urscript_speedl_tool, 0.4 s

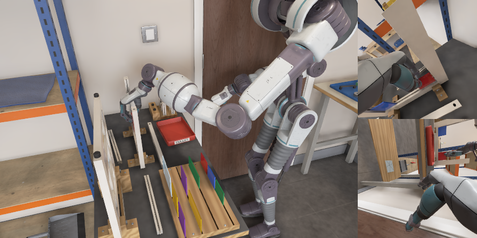R 160 794 1412, -45 69 57, -78 1 -62, 119, tips 21 -14 152, 30 130 154, 6 130 154. L -253 670 1114, -1 100 -1, 97 1 23, 0, tips 23 -51 153, 31 -69 151, 6 -69 155. Base. Camera 774, -2 53 85, 100 4 0

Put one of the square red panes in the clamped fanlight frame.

speedl(in_tool([0.000, 0.000, 0.000, 0.00, 0.00, 0.00]), a=5) # right
rq_move(0) # right
set_thumb([0.000, 0.000, 0.000]) # right
set_index([0.000, 0.000, 0.000]) # right
set_middle([0.000, 0.000, 0.000]) # right
speedl(in_tool([0.014, -0.002, 0.003, -0.01, 0.03, 0.00]), a=5) # left
rq_move(255) # left
set_thumb([0.000, 0.000, 0.000]) # left
set_index([0.000, 0.000, 0.000]) # left
set_middle([0.000, 0.000, 0.000]) # left
set_base([0.000, 0.000, 0.000])
